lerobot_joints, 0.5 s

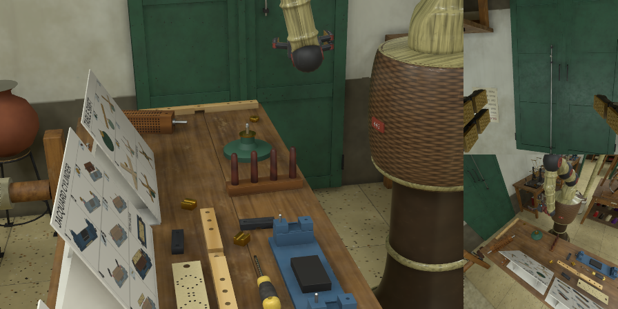R joints 15 58 -5 139 -86 85 11, 270 -351 1056, -35 -93 -7, 94 -35 -4, 132. Torso joints 340. Base. Camera 1078 1466 1536, -28 -88 -39, -95 32 -3
{"j1.pos": 15.4, "j2.pos": 57.9, "j3.pos": -4.8, "j4.pos": 139.3, "j5.pos": -85.8, "j6.pos": 84.9, "j7.pos": 10.7, "grip.pos": 100, "t1.pos": 339.8, "forward.pos": 0.0, "left.pos": 0.0, "turn_left.pos": 0.0}

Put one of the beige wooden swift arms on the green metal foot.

{"j1.pos": 12.0, "j2.pos": 57.8, "j3.pos": -6.8, "j4.pos": 134.9, "j5.pos": -75.9, "j6.pos": 81.2, "j7.pos": 3.4, "grip.pos": 70, "t1.pos": 339.8, "forward.pos": 0.1, "left.pos": 0.0, "turn_left.pos": 0.0}
